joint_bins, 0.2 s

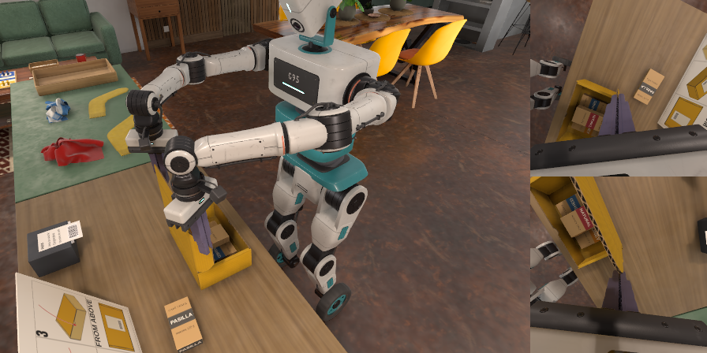R joints 92 6 -86 50 -92 99 -9, 575 -80 195, -5 -7 -100, 80 -60 0, 2. L joints 103 20 -112 52 -73 88 -35, 603 226 195, -4 8 -100, 89 45 0, 2. Torso joints 393. Base. Camera 805 728 818, -47 -63 -62, -80 60 0

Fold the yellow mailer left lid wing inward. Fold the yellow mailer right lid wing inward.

127 128 130 132 131 129 184 0 130 130 127 137 133 129 186 0 128 128 128 128
